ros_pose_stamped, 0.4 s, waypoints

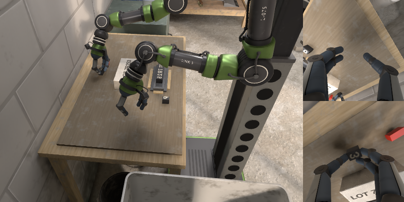R 612 -123 54, 1 -1 -100, -42 -91 0, 20, tips 0 -19 144, 12 23 147, -12 12 144. L 404 230 138, 0 0 -100, 76 65 0, 48, tips 0 33 146, 12 -32 146, -12 -33 147. Base. Camera 291 886 804, 5 -72 -69, -100 -6 0
right_pose: {position: {x: 0.6124, y: -0.1229, z: 0.0545}, orientation: {x: 0.977, y: -0.214, z: 0.007, w: 0.002}}
right_gripper: {position: 0.0200}
right_thumb: {thumb_x: 0.0000, thumb_y: -0.0194, thumb_z: 0.1441}
right_index: {index_x: 0.0115, index_y: 0.0232, index_z: 0.1467}
right_middle: {middle_x: -0.0115, middle_y: 0.0121, middle_z: 0.1438}
left_pose: {position: {x: 0.4038, y: 0.2304, z: 0.1383}, orientation: {x: -0.421, y: -0.907, z: 0.001, w: 0.001}}
left_gripper: {position: 0.0482}
left_thumb: {thumb_x: 0.0000, thumb_y: 0.0329, thumb_z: 0.1455}
left_index: {index_x: 0.0115, index_y: -0.0321, index_z: 0.1465}
left_middle: {middle_x: -0.0115, middle_y: -0.0325, middle_z: 0.1468}
base: {forward: 0.0000, left: 0.0000, turn_left: 0.000}

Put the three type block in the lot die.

right_pose: {position: {x: 0.5973, y: -0.1189, z: 0.0878}, orientation: {x: 0.976, y: 0.204, z: 0.061, w: 0.053}}
right_gripper: {position: 0.0052}
right_thumb: {thumb_x: 0.0000, thumb_y: -0.0121, thumb_z: 0.1411}
right_index: {index_x: 0.0115, index_y: 0.0100, index_z: 0.1430}
right_middle: {middle_x: -0.0115, middle_y: 0.0115, middle_z: 0.1436}
left_pose: {position: {x: 0.4038, y: 0.2302, z: 0.1379}, orientation: {x: -0.421, y: -0.907, z: 0.001, w: 0.000}}
left_gripper: {position: 0.0486}
left_thumb: {thumb_x: 0.0000, thumb_y: 0.0332, thumb_z: 0.1456}
left_index: {index_x: 0.0115, index_y: -0.0322, index_z: 0.1464}
left_middle: {middle_x: -0.0115, middle_y: -0.0322, middle_z: 0.1467}
base: {forward: -0.0001, left: -0.0001, turn_left: 0.000}
